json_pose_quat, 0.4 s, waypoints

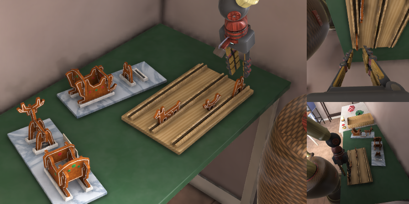R 374 -75 120, -1 -37 -93, 100 -4 1, 32. Camera -186 1104 997, 47 -62 -63, -78 -63 4
{"arm": {"position": [0.374, -0.075, 0.120], "rotation": [0.134, 0.708, 0.680, -0.133], "gripper": 0.032}}

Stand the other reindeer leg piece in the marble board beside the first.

{"arm": {"position": [0.373, -0.077, 0.074], "rotation": [0.132, 0.709, 0.678, -0.142]}}
